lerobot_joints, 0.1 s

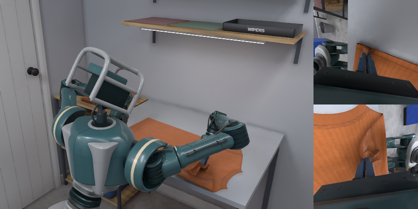R joints 110 37 -119 86 -53 97 -50, 424 -218 846, -48 1 -88, -88 -1 48, 4. L joints 114 56 -123 100 120 -100 128, 357 309 835, -51 0 -86, 86 0 -51, 4. Torso joints 244. Base. Camera -613 -770 1601, 72 58 -38, 63 -77 2
{"right_j1.pos": 110.1, "right_j2.pos": 36.9, "right_j3.pos": -119.3, "right_j4.pos": 85.6, "right_j5.pos": -52.8, "right_j6.pos": 96.7, "right_j7.pos": -49.7, "right_grip.pos": 4, "left_j1.pos": 113.8, "left_j2.pos": 56.2, "left_j3.pos": -122.7, "left_j4.pos": 100.4, "left_j5.pos": 120.0, "left_j6.pos": -100.0, "left_j7.pos": 128.1, "left_grip.pos": 4, "t1.pos": 244.4, "forward.pos": 0.0, "left.pos": 0.0, "turn_left.pos": 0.0}

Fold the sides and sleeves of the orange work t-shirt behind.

{"right_j1.pos": 108.2, "right_j2.pos": 36.1, "right_j3.pos": -119.5, "right_j4.pos": 83.9, "right_j5.pos": -53.9, "right_j6.pos": 95.5, "right_j7.pos": -50.7, "right_grip.pos": 6, "left_j1.pos": 112.6, "left_j2.pos": 55.4, "left_j3.pos": -122.8, "left_j4.pos": 99.1, "left_j5.pos": 120.1, "left_j6.pos": -99.8, "left_j7.pos": 127.5, "left_grip.pos": 2, "t1.pos": 244.3, "forward.pos": 0.1, "left.pos": 0.0, "turn_left.pos": 0.0}
